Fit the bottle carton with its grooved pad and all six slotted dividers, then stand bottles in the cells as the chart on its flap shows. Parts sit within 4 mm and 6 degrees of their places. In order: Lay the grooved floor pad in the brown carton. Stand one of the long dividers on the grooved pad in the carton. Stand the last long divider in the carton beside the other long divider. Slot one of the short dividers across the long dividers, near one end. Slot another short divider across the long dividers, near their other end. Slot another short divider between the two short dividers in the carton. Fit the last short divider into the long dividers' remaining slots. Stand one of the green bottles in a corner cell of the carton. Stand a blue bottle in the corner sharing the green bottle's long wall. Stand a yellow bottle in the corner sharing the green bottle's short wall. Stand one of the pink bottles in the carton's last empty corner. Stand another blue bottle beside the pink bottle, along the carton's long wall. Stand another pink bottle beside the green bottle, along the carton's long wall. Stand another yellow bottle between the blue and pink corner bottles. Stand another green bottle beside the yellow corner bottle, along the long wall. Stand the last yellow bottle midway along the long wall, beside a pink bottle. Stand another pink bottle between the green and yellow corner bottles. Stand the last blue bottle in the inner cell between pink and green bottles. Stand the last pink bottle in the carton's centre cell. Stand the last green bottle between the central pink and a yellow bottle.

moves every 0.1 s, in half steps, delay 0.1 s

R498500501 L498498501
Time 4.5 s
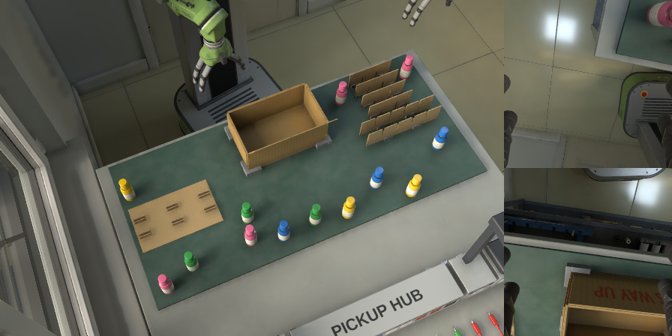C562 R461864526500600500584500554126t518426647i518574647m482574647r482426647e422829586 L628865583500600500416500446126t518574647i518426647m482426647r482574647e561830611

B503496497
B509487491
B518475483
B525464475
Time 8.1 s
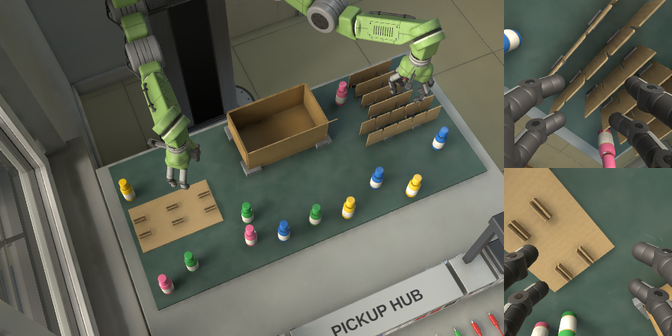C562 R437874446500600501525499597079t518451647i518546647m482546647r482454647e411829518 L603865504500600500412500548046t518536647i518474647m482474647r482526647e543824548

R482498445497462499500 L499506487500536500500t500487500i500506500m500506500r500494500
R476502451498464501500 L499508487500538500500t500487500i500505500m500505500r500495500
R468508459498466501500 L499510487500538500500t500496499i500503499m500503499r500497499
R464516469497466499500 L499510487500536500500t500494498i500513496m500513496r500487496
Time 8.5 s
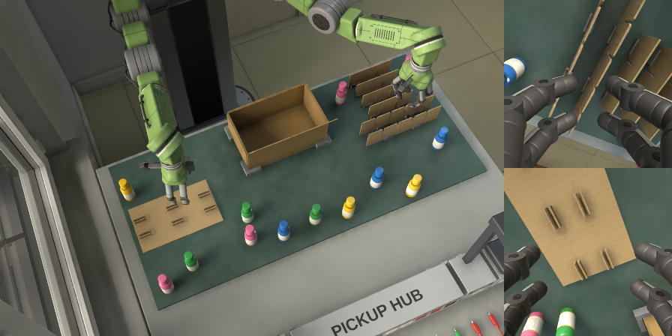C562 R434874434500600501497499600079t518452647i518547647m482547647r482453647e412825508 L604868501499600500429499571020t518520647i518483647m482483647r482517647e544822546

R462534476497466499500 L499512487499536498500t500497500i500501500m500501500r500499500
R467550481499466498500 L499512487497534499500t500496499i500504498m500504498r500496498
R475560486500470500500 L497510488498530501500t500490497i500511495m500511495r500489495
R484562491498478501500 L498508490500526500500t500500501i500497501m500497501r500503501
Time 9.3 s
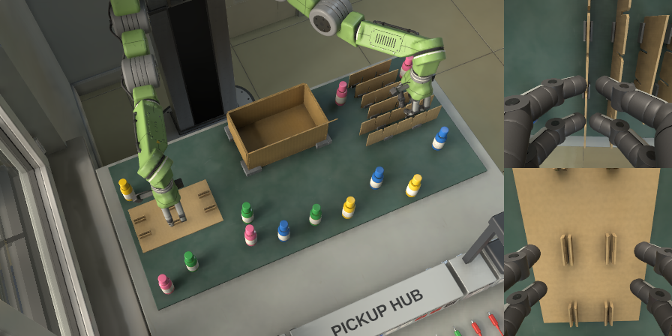C562 R425892427500600500462500592079t518452647i518547647m482547647r482453647e409830503 L604872496500600500461500592008t518514646i518489646m482489646r482511646e544821544

R499498503500500500500
hold
hold
hold
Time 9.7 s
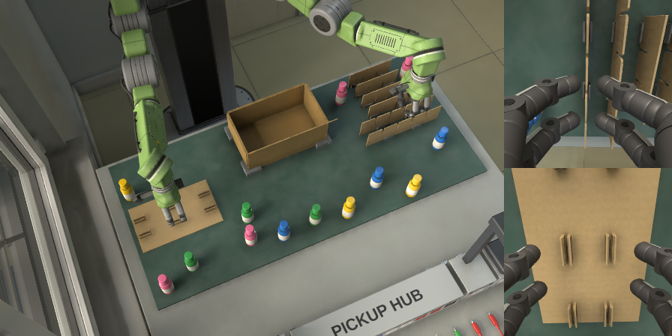C562 R425892427500600500462500592079t518452647i518547647m482547647r482453647e409830503 L604872496500600500462500592013t518515647i518486647m482485647r482515647e544821544

R496498501 L497498503
L495496504
R497498503
hold
hold
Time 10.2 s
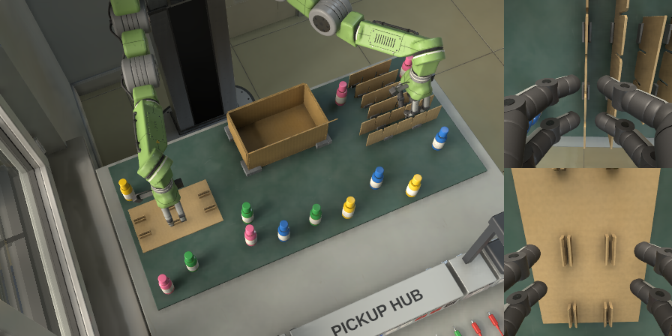C562 R425892427500600500462500593079t518452647i518547647m482547647r482453647e409830503 L604872496500600500462500592013t518515647i518486647m482485647r482515647e544821544

hold
R500514500
R502530499
R501544502
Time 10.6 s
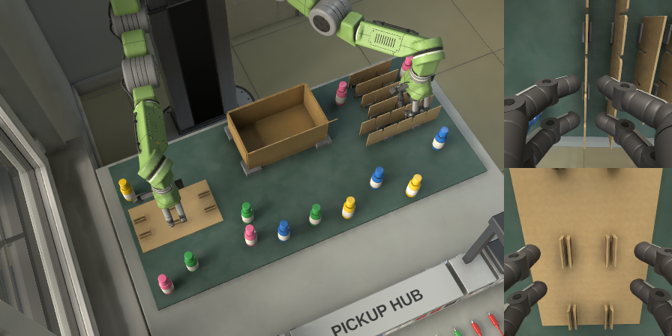C562 R425895427500600500462500592079t518452647i518547647m482547647r482453647e409831503 L604872496500600500462500592013t518515647i518486647m482485647r482515647e544821544

R501548502
R498538501
R498524501
R497512503
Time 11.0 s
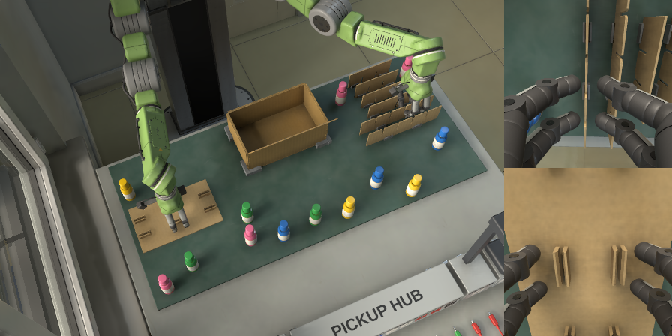C562 R426904427500600500462500592079t518452647i518547647m482547647r482453647e410834503 L604872496500600500462500592013t518515647i518486647m482485647r482515647e544821544

hold
R499500503
hold
Rt500503500i500498500m500498500r500503500
Rt500508500i500492500m500492500r500508500
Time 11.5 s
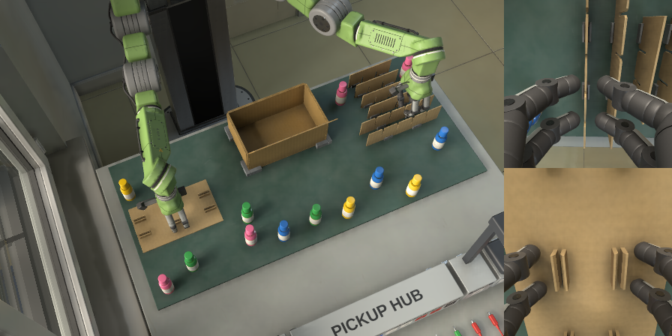C562 R426904427500600500462500592079t518452647i518547647m482547647r482453647e410834503 L604872496500600500462500592013t518515647i518486647m482485647r482515647e544821544

R498502501t500511500i500488500m500488500r500512500
Rt500510500i500488500m500489500r500511500
Rt500503499i500494499m500494499r500506499
Rt500510498i500483497m500483497r500516497
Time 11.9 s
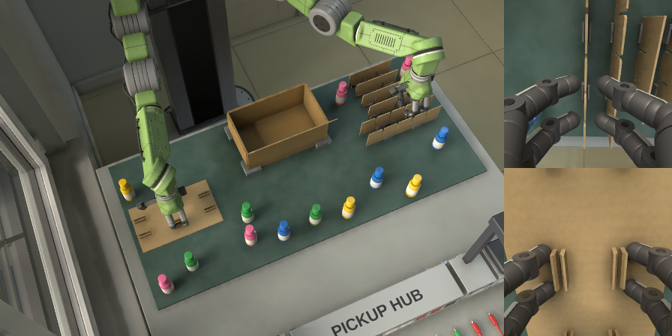C562 R426904427500600500462500593061t518462647i518540647m482539647r482462647e410834502 L604872496500600500462500592013t518515647i518486647m482485647r482515647e544821544

R498502501t500520495i500470492m500469492r500529492
Rt500525493i500463489m500463489r500536489
Rt500523494i500466490m500465490r500533490
Rt500520495i500469492m500468492r500530492
R498502501t500518496i500471493m500471493r500527493
Rt500517496i500473494m500473493r500525494
Rt500516496i500474494m500474494r500524494
Rt500516497i500475495r500523495
Rt500515497m500475495
R498500501
R498492501i500476495e501484497 L498488501e501484497
R498476501m500476495e501468497 L498472501e501468497
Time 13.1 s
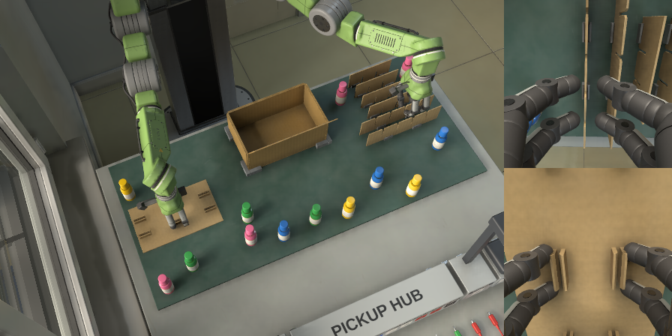C562 R426905427500600500462500592058t519464646i518538646m482538646r482464646e410834502 L604872496500600500462500592013t518515647i518486647m482485647r482515647e544821544

R498458501e501454497 L497456503e500454500
R497448503e501450497 L496448506e500448500
R497446503e501450497 L497444503e501448497
R497452503e500454496 L497452503e503452497
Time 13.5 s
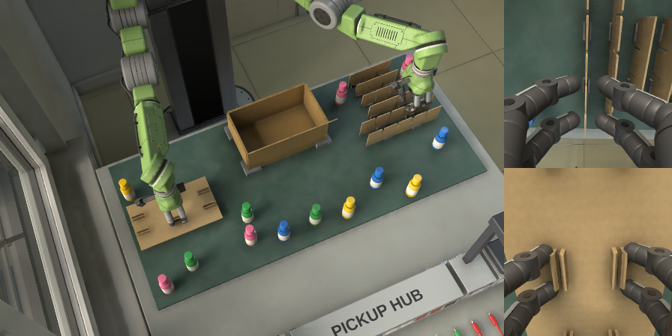C562 R426897427500600500462500593058t519464646i518538646m482538646r482464646e410825503 L604864496500600500462500592013t518515647i518486647m482485647r482515647e544813544

R498464501e502460495 L498464501e501460497
R499480498e502474495 L498480501e501476497
R498494501
hold
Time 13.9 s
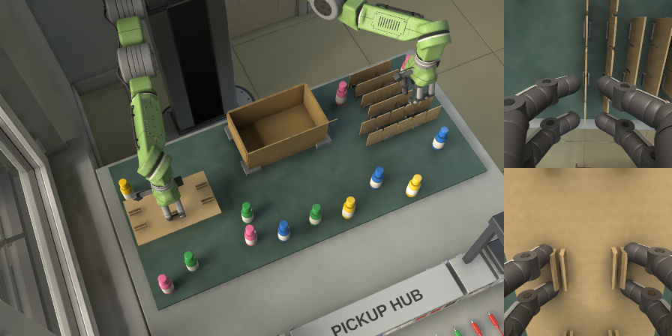C562 R426889427500600500462500592058t519464646i518538646m482538646r482464646e410817502 L604856496500600500462500592013t518515647i518486647m482485647r482515647e544805544

hold
hold
R499496503
R499488503
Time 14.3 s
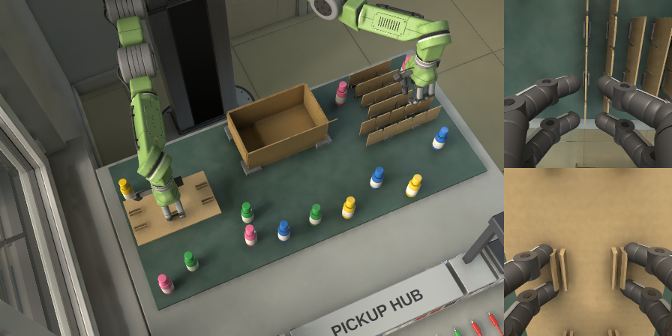C562 R426889427500600500462500593058t519464646i518538646m482538646r482464646e410817503 L604856496500600500462500592013t518515647i518486647m482485647r482515647e544805544

R500476504
R503456512
R505440524
R512438547
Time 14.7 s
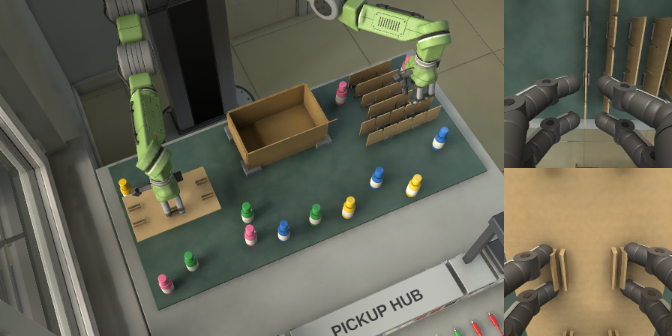C562 R426882429500600500462500593058t519464646i518538646m482538646r482464646e409816504 L604856496500600500462500592013t518515647i518486647m482485647r482515647e544805544

R519444570
R526456586
R533468592
R539478592503498501500
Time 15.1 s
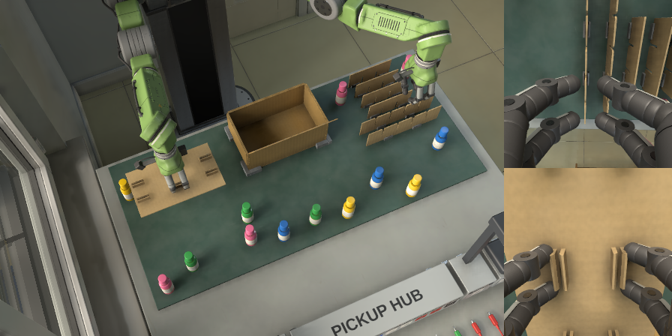C562 R431871444500600499462501592058t519464646i518538646m482538646r482464646e409816517 L604856496500600500462500592013t518515647i518486647m482485647r482515647e544805544

R547480589
R555482583
R560482579
R567484574
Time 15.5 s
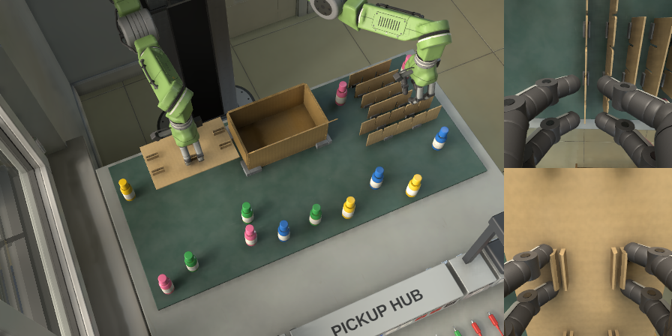C562 R442867463500600499461500592058t519464646i518538646m482538646r482464646e408816531 L604856496500600500462500592013t518515647i518486647m482485647r482515647e544805544

R573488570
R580494560
R587498551
R591502539
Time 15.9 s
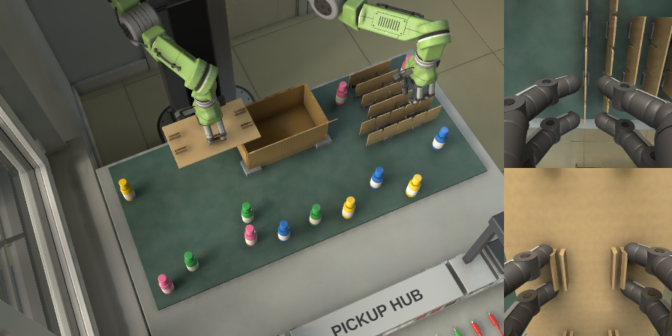C562 R459864477499600499461500592058t519464646i518538646m482538646r482464646e409817536 L604856496500600500462500592013t518515647i518486647m482485647r482515647e544805544

R590506531
R579508524
R562506520
R540504514
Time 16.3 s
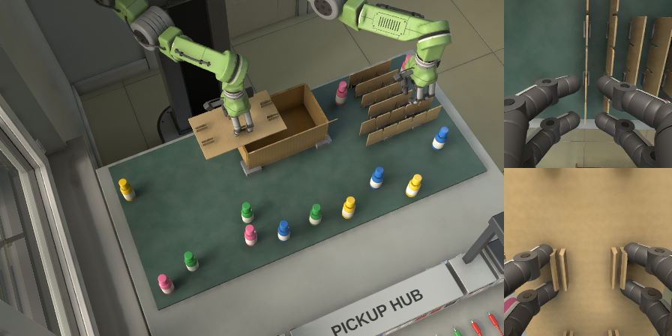C562 R477866484499600500461499592058t519464646i518538646m482538646r482464646e418817532 L604856496500600500462500592013t518515647i518486647m482485647r482515647e544805544

R523502508
R509500505
R501500502 L496496501
hold
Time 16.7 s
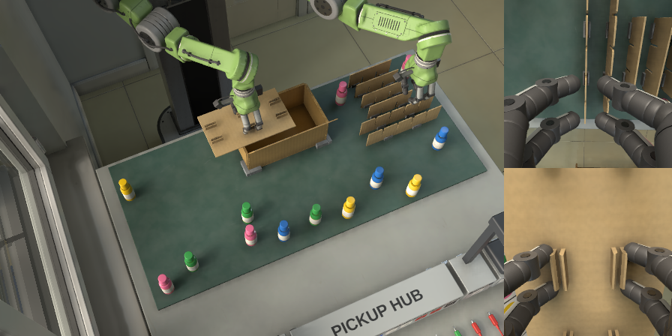C562 R482867485499600500461500592058t519464646i518538646m482538646r482464646e421818531 L604856496500600500462500592013t518515647i518486647m482485647r482515647e544805544

hold
R514498507496500500500
R532498515491500499500e516498502
R551500525487500501500e527496504
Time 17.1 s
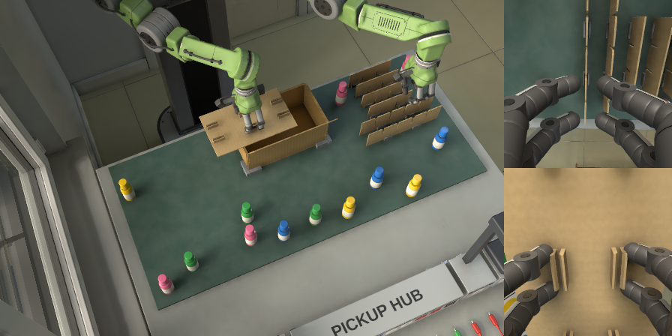C562 R484867486500600498461502592058t519464646i518538646m482538646r482464646e422818531 L604856496500600500462500592013t518515647i518486647m482485647r482515647e544805544

R562500531484500502500
R567500533484500502500
R566500530483500500500
R550500523487500501500
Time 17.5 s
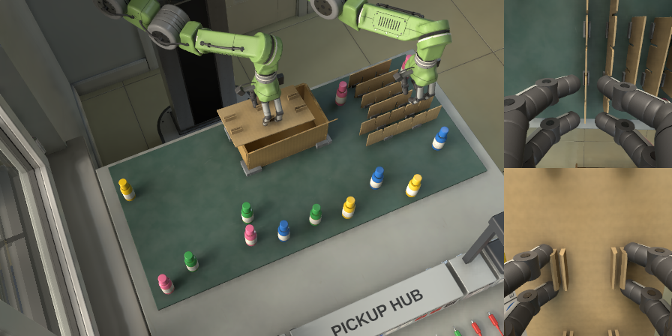C562 R498867492498599487461512591058t519464646i518538646m482538646r482464646e429818533 L604856496500600500462500592013t518515647i518486647m482485647r482515647e544805544

R533502517491500499500
R515514509
R501528504
R499534507
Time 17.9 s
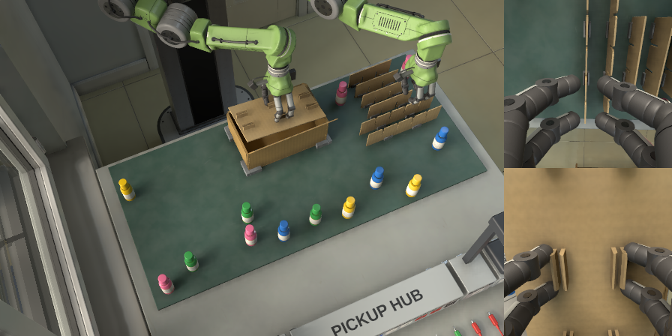C562 R505870495497598481461517591058t519464646i518538646m482538646r482464646e435818534 L604856496500600500462500592013t518515647i518486647m482485647r482515647e544805544

R502534510
R501532508
R497532503502500499500
R495536498510500498500
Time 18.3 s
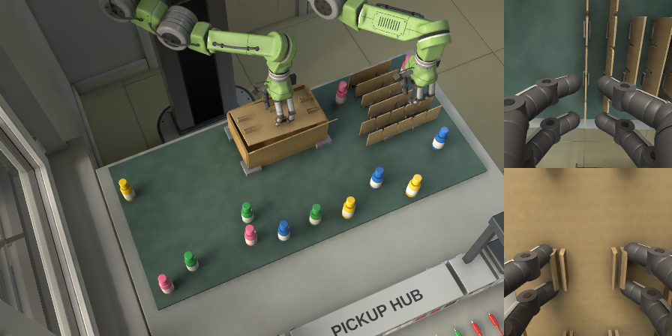C562 R506877496498598481461517591058t519464646i518538646m482538646r482464646e435821535 L604856496500600500462500592013t518515647i518486647m482485647r482515647e544805544

R494544491520500496500
R496548491526500494500
R494550491526500494500
R496552495516500496500
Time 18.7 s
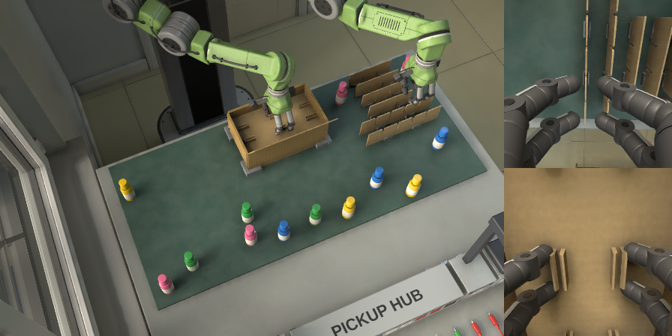C562 R505888495500600496461503592058t519464646i518538646m482538646r482464646e435823531 L604856496500600500462500592013t518515647i518486647m482485647r482515647e544805544

R496552500
R496546501
R496540501
R498532501
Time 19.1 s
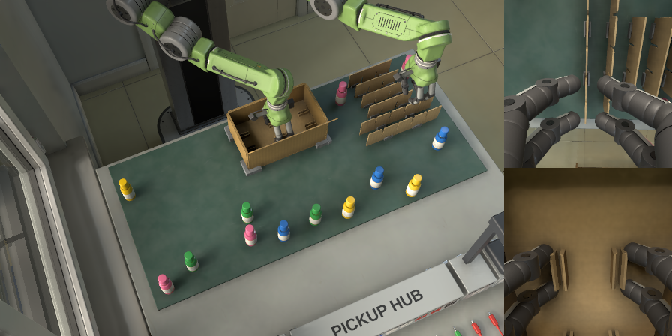C562 R505899495500600501462499592058t519464646i518538646m482538646r482464646e436825529 L604856496500600500462500592013t518515647i518486647m482485647r482515647e544805544

R498524501
R498512501
hold
Rt499515497i501476495m501476495r501523495
